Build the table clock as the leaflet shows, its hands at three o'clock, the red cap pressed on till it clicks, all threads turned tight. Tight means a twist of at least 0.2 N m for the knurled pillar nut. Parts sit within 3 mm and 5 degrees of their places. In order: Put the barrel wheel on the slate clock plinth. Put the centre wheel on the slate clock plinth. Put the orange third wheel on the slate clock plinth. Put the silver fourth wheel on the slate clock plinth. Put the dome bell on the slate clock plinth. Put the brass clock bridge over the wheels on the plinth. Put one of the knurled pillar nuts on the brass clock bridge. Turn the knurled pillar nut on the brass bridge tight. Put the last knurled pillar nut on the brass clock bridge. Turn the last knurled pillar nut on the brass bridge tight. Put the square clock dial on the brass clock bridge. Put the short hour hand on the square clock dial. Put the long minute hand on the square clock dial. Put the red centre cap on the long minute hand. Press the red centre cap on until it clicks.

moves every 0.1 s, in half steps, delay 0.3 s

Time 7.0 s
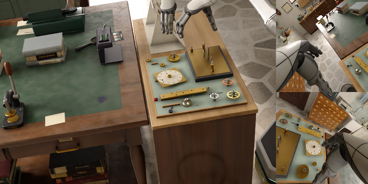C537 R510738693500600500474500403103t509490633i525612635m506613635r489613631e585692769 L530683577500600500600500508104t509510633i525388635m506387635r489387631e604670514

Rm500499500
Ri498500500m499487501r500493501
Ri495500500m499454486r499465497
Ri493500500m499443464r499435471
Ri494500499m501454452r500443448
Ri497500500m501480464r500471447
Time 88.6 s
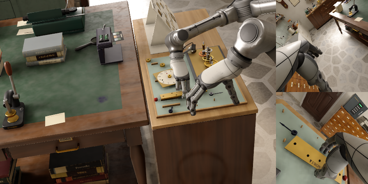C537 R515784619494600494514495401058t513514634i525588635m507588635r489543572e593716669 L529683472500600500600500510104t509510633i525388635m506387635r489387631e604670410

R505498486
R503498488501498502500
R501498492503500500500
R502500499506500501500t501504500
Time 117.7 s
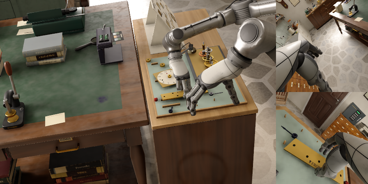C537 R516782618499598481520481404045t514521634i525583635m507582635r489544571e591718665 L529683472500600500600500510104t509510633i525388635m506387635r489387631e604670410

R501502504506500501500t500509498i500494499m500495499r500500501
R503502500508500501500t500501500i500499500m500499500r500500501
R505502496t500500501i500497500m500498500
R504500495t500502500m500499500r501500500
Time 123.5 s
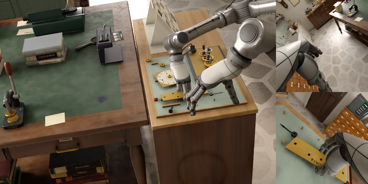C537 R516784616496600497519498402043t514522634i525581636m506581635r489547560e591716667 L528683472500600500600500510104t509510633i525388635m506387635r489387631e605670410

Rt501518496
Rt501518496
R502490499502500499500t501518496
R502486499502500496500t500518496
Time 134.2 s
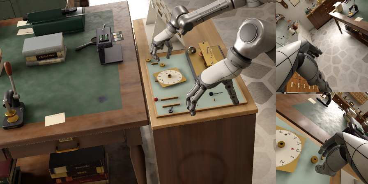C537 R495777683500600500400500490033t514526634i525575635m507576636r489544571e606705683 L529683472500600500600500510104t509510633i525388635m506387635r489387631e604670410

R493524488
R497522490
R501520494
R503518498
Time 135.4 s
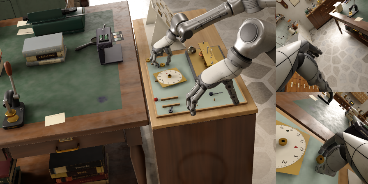C537 R494785681500600500400500491031t515527634i525574635m507574636r489544571e604711680 L529683472500600500600500510104t509510633i525388635m506387635r489387631e604670410

Ri500496500m500494500
Rt501505500i500496500m500494500
Rt500501500i500496500m500499499
R503498498t500502499i501500500m500498499
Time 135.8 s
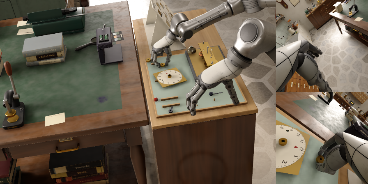C537 R494785681500600500400500491020t515532635i525569635m507567636r489544571e604710680 L529683472500600500600500510104t509510633i525388635m506387635r489387631e604670410

Rt501507498i500499499m500496498r500500499
Rt501511497i499497499m500494498r500500497
Rt501513497i499495499m500493498
Rt501512497r500500497
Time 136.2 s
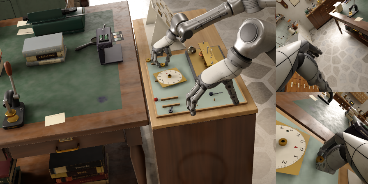C537 R494785681500600500400500491018t515532634i526568635m507566636r489544571e604711680 L529683472500600500600500510104t509510633i525388635m506387635r489387631e604670410

Rt501512497i499495498r500500497
Rt501511497m500494497r500500497
Rt501511497r500500497
Rt501512497r500501497
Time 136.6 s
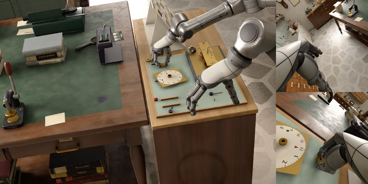C537 R494785681500600500400500491016t516533634i526567635m507565636r489544567e604711680 L529683472500600500600500510104t509510633i525388635m506387635r489387631e604670410

R503496498t501512497r500501497
R502486499t501512497r500501497
R506474501t501512497r500501498
R525458504500490500500t501511497r500501498
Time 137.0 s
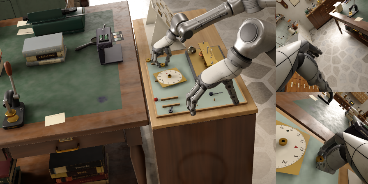C537 R494785681500600500400500491016t516533634i525567635m507565636r489545563e604710680 L529683472500600500600500510104t509510633i525388635m506387635r489387631e604670410

R547450510500480500500t501511497r500501499
R571450519498472501500t501511497r500501499
R592456524498466501500t501511497
R599460526500464500500t501511497
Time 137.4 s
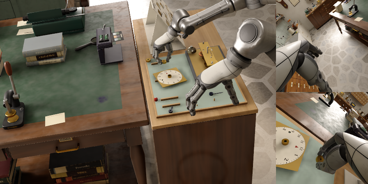C537 R499778682500600501401500484016t516533634i525567635m507565636r489546560e609705685 L528683472500600500600500510104t509510633i525388635m506387635r489387631e604670410

R599464526499464498500t501511497
R599464526499464498500t501511497e553442525
R599464526499464498500t501511497
R600464528499464498500t501511497
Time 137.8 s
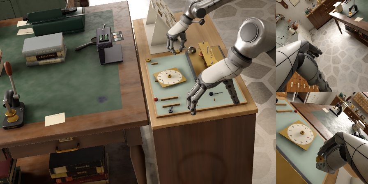C537 R519770688499600501409499459016t516533634i525567635m507565636r489546560e625692695 L529683472500600500600500510104t509510633i525388635m506387635r489387631e604670410

R596470526498466497500t501511497
R577484520498472497500t501511497
R555498514499480498500t501511497
R530502507499488498500t501512497
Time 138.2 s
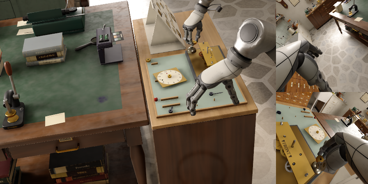C537 R540763694498600501423499437016t516533634i525567635m507565636r489546560e638678698 L529683472500600500600500510104t509510633i525388635m506387635r489387631e604670410

Rt501512497
Rt501511497
Rt501511497
Rt501511497
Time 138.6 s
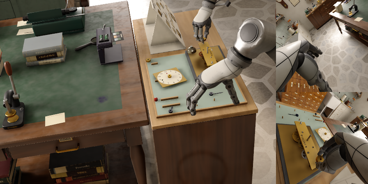C537 R547763696499600500429499429016t516533634i525567635m507565636r489546560e641676699 L529683472500600500600500510104t509510633i525388635m506387635r489387631e604670410

Rt501512497e504522502
Rt501512497e518548504
Rt501512497e524568502
Rt501511497e522578499
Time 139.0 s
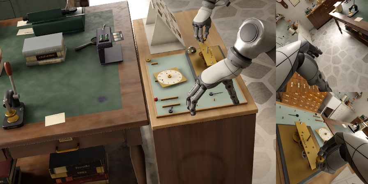C537 R547763696499600500429500429016t516533634i525567635m507565636r489546560e641678699 L529683472500600500600500510104t509510633i525388635m506387635r489387631e604670410

Rt501511497e516580495
Rt501512497e510588490
Rt501512497e505592484
Rt501512497e498596477
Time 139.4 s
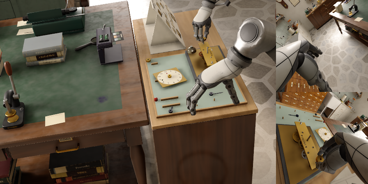C537 R548763696499600500429499429016t516533634i525567635m507565636r489546560e647693699 L529683472500600500600500510104t509510633i525388635m506387635r489387631e604670410

Rt501511497e491590472
Rt501511497
Rt501512497e490518493
Rt501512497
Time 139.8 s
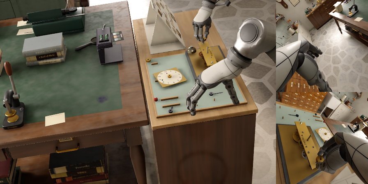C537 R548763696499600500429499430016t516533634i525567635m507565636r489546560e648713694 L529683472500600500600500510104t509510633i525388635m506387635r489387631e604670410

Rt501512497
Rt501512497
R502500499t501512497
R501506502t501512497
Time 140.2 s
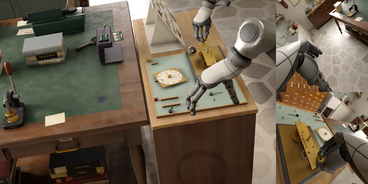C537 R548763696499600500429500429016t516533634i525567635m507565636r489546560e647715693 L529683472500600500600500510104t509510633i525388635m506387635r489387631e604670410

R501512502499500498500t501512497m499494498
R502514499t501512497
R502512499t501512497i500495499
Rt501511497
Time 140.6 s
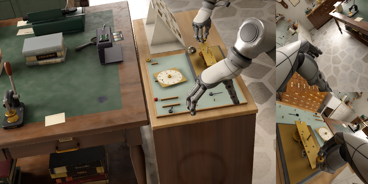C537 R547765697500600500429500429016t516534634i525567635m507565636r489546560e647716693 L529683472500600500600500510104t509510633i525388635m506387635r489387631e604670410

Rt501511497
Rt501511497
Rt501511497
R503498498501510502500t501511497
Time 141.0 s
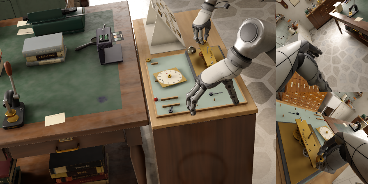C537 R547767697500600499429500429016t516534634i526567635m506565636r489546560e646717693 L529683472500600500600500510104t509510633i525388635m506387635r489387631e604670410

R503498498501532502500t501511497
R503498498502558499500t501512497
R504500499502586499500t501512497e552520494
R503500498500602500500t501511497
R502498496500606503500t501511497e529564469
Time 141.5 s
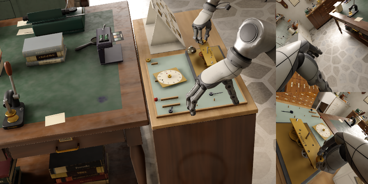C537 R547767697501600500414501448016t516534634i526567635m506565636r489546560e652718693 L529683472500600500600500510104t509510633i525388635m506387635r489387631e604670410

R502498496501608502500t501511496
R500498497501608502500t501511496
R500498497503608500500t501510497i498494498
R500498497503608500500t501511497
